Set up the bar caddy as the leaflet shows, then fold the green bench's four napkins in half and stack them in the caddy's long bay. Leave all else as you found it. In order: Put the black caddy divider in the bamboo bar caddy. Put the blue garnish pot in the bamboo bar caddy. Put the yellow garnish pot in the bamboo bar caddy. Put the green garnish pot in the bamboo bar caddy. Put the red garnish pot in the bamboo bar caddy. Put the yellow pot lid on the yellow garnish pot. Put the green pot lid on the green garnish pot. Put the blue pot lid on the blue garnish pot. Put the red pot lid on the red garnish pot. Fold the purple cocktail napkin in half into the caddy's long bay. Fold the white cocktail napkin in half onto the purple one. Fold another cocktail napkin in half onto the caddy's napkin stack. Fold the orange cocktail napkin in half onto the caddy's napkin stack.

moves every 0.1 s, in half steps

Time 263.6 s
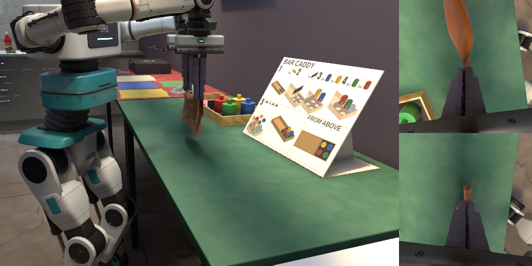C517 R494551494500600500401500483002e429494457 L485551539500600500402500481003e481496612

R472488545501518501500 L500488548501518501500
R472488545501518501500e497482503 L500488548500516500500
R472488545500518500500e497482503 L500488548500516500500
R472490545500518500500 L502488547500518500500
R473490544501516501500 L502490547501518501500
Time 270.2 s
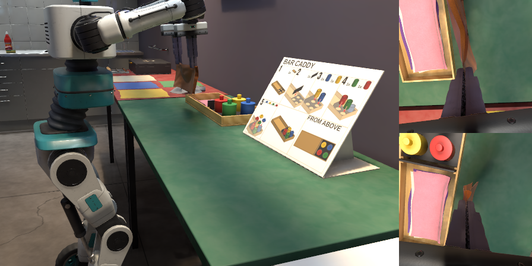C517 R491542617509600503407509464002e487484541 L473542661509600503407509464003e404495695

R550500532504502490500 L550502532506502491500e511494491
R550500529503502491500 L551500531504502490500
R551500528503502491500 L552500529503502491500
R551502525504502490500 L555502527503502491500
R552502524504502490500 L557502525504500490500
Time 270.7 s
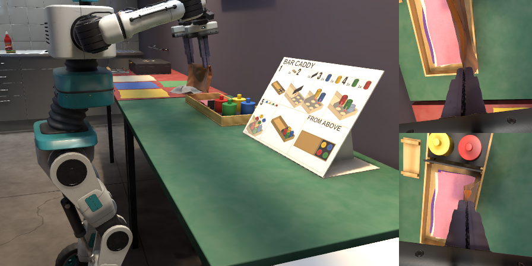C517 R504542625517598506408518466002e486485547 L487542669516599506407517466003e409495692

R554502522503502491500 L557502522504500490500
R554502522503502491500 L557502522503502491500
R555502521504502490500 L557502522503502491500
R554502519504502490500 L557502522504502490500
R554506519503502491500 L557506519504502490500e523498477
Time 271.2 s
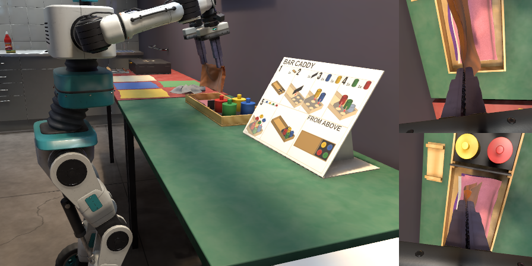C517 R518543631523597508408525468002e483487554 L501543675522597508408524468003e416496686

R551510520503500491500 L554510519503502491500
R548520517 L550518518501500493500
R543526514501500496500 L544528515503500494500
R534530514501502496500 L538530513
R527528510 L530528510501500496500
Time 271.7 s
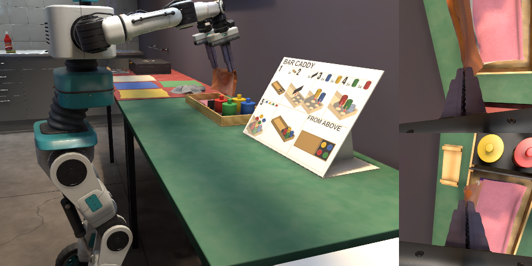C517 R531548635528595509410530469002e481492562 L515548679528596510409530470003e423498679

R520522506501500499500 L521522507
R514514506 L514516506
R507508504501500499500 L509508503
hold
hold
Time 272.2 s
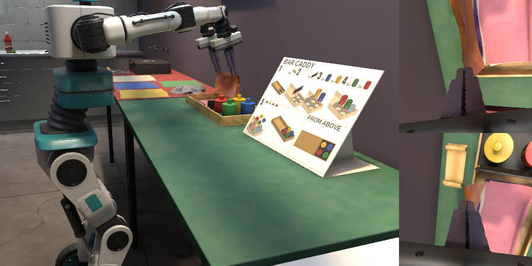C517 R535552637529595510410531470002e480495564 L519552681529595510410531470003e425500676

hold
hold
hold
hold
hold
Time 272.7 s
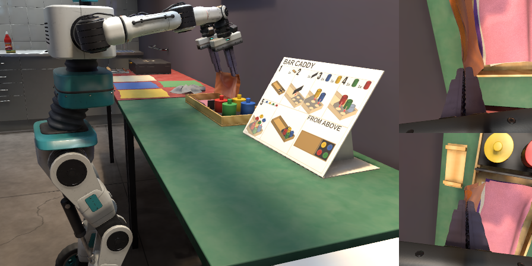C517 R535552637530595510410531470002e480495564 L519552681529595510410531470003e425500676

hold
hold
hold
R496504499 L496504499
R491510497 L490510496
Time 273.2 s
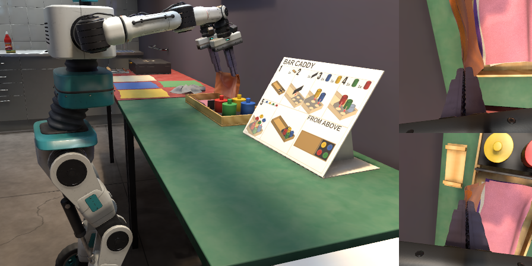C517 R534552637530595510410531470002e480495563 L519552681529595510410531470003e425500677

R489514494 L487514496
R487516496499498501500 L487516496
R491520497 L491520497
R496524499 L497524497
R503524500 L504524501
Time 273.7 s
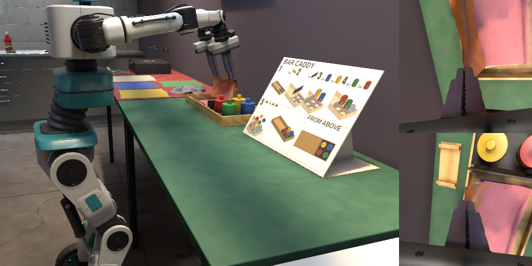C517 R532557636529595510410531469002e482496560 L516557680529595510410531470003e422503680

R509522503 L509520503
R510518504 L509518503
R507516504500500497500 L506518503
R499516499 L497516500501500499500
R489516494500500497500 L490516496
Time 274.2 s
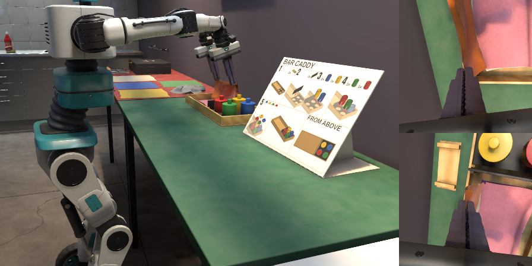C517 R533563636530595510410531469002e482499561 L518563681530595510410531470003e423506680

R484516493 L483516494500500497500e479500524
R482516496501500499500 L482514493500498497500e479500524
R480514494 L480512494
R479514493 L479514493500500500500
R480514492 L479516493
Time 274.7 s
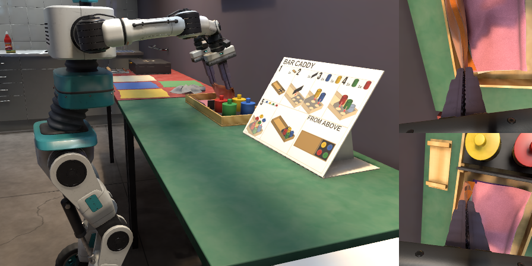C517 R528567635531594510411533469002e485500556 L513567679531594511411533469003e418507686

R480514492500498500500 L480516492
R480514492 L479514493
R479514493501500499500 L479514493500500500500
R480514494 L479514493
R480514494 L479514493
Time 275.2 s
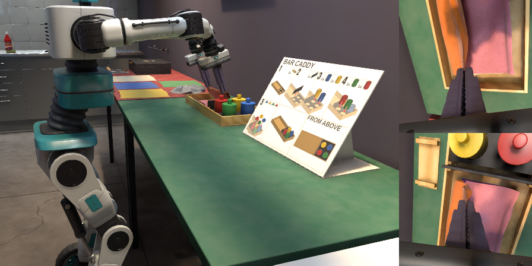C517 R523571633532594511411534469002e487500551 L507571677532594511411533469003e413509690

R482514493 L480514494500500497500
R482514493499500499500e501492493 L480516494
R482516493e501494493 L480516492
R480516494501500499500 L482516493
R479518493 L482516493
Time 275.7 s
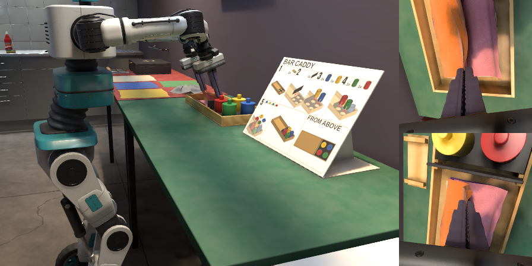C517 R518575631533594511412535469002e488500549 L502575675533594511411535469003e409511693

R482514493 L480514494501500499500
R482514493499500499500 L480516494
R480516494 L482516493
R482516493501500499500 L482516493500500500500
R482514493501500499500 L480516494500500497500
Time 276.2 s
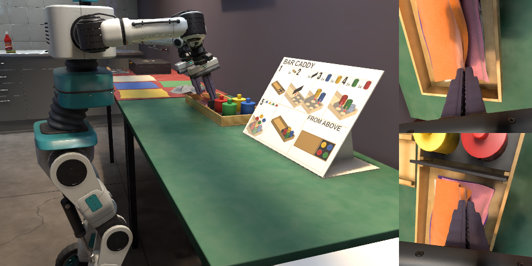C517 R512579629534593512412536469002e489501547 L496579673534593512412536470003e405513696

R483514494 L483514494
R486512497500500497500 L486512497
R491510497 L490508496
R494506497 L493506496501500499500
R496502499
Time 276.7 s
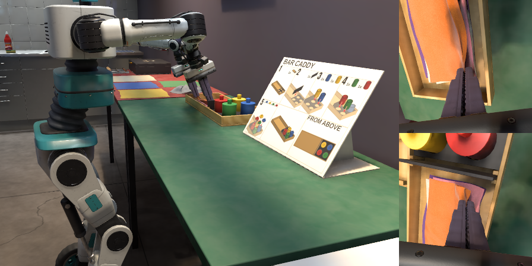C517 R509582628536593512413538469002e489502547 L493582672535593512412537470003e402514698

hold
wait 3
R500500500500500500516 L500500500500500500514
hold
hold
hold
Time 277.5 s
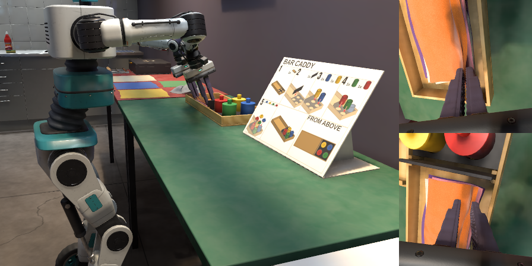C517 R509582628535593512412537469018e489502547 L493582672536593512412538470015e402514698

hold
hold
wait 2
R496488499 L494488500
R489474497 L489476497
R480460494 L486466494
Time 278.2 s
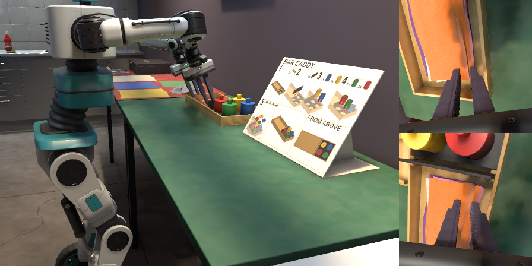C517 R508579628536593512412538469018e489500546 L492580672536593512412538470017e401513698

R477454492500500500503 L482460493499498501504
R476452490500500503500 L479454493
R472450489500500506510 L476456493499500504508e490472507
R470454482497500509500 L473456490499500507500
R469458475496500510511 L469458489497500509517
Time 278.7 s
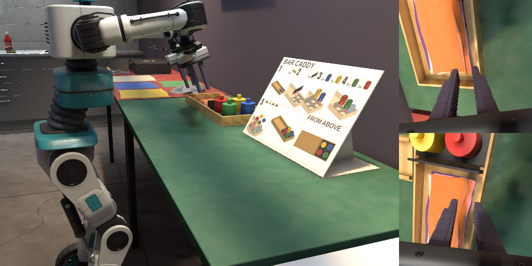C517 R500566624532594512411534469028e489493542 L485568670533594512412535469025e398507700

R469464466494500514500 L465462490494500511500
R467466462494500514509 L462464490494502514510
R467468459494500514500 L460466489496502516500
R467468456494502514510 L459466488496500516509
R467474454494502514500 L456470488494500514500
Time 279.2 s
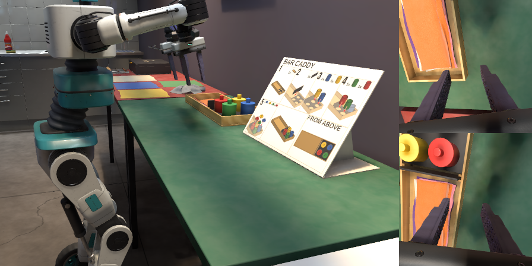C517 R491557614520598507408522468056e490489535 L475558667522597507408523468053e396502701

R469478452494500511511 L455474486496500513512
R470482451496498510500 L453480482497500511500
R470486451497498509511 L452482480496498510511
R470490448497498509500 L452484480496498510500e483484506
R470490448496498507510 L452486480497498509511e489488503
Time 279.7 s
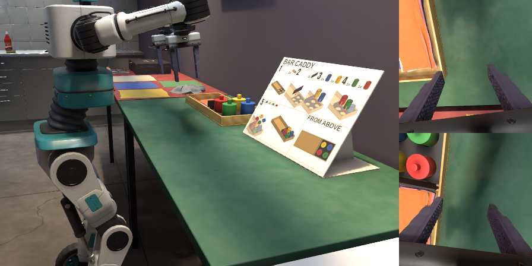C517 R483552600511599505407512467078e490487523 L462552662512599504406513467076e393499702

R470488448496500507500 L452488478497498509500e487494504
R470488448497500509511 L452488478497500509512e487494504
R470488448496498510500 L450488479496500510500e489492503
R470488448494498509507 L450488479496498510508
R471490455496498507500 L457488480497498509500
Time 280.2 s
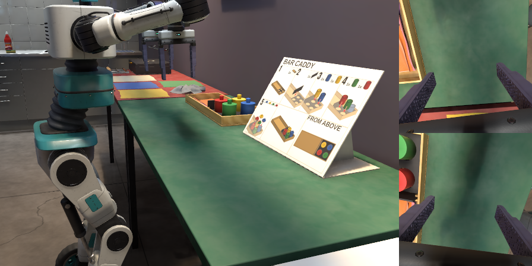C517 R475549587505600502406505465106e489487511 L450549657505600501406505466106e389497703

R477492463497498506504e493494468 L465490485499498507503
R484494470499500504500 L473492487
R489496480499500504500 L482496493499500504500
R493498490 L490498496
hold
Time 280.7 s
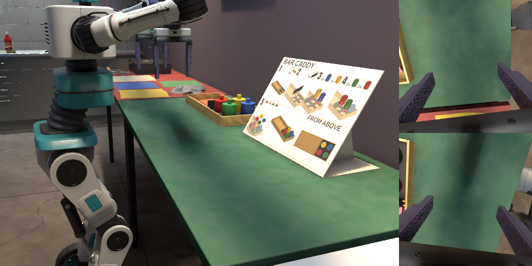C517 R470547578500600501407501464110e488486505 L442547653500600500407500464110e388496703

hold
hold
hold
hold
hold
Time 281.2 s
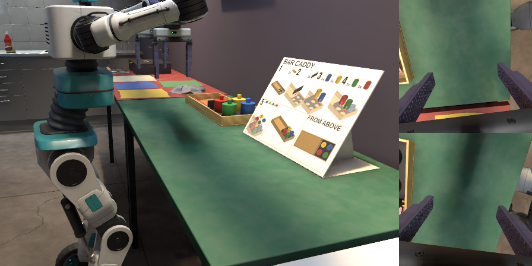C517 R470547579500600501407500464110e488486505 L442547653500600500406500465110e388496703

hold
hold
hold
hold
hold
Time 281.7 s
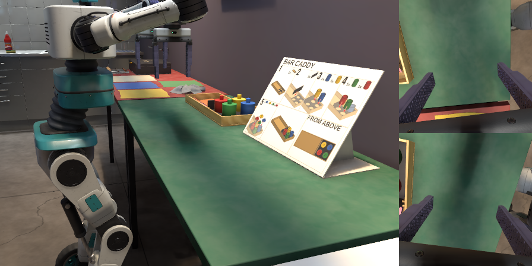C517 R470547579500600501407500464110e488486505 L442547653500600500406500465110e388496703

done
